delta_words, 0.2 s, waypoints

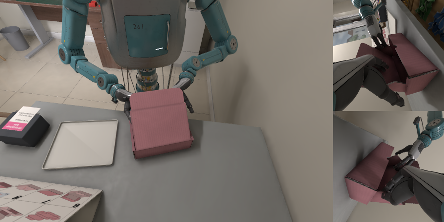R -95 493 354, 18 25 -95, 98 -16 14, 0, tips 14 33 123, 21 45 124, 4 47 124. L 81 482 392, 26 48 -84, 91 16 37, 93, tips 15 7 124, 21 -101 125, 4 -100 125. Base. Camera 1333, 4 77 63, 100 -5 0

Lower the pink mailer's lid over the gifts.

R down 1 near 1 tipaway 0t502524491i498482490m500496498 L up 1 away 3 tipaway 0 open 3t500505499i500495500m501494500 B500500500
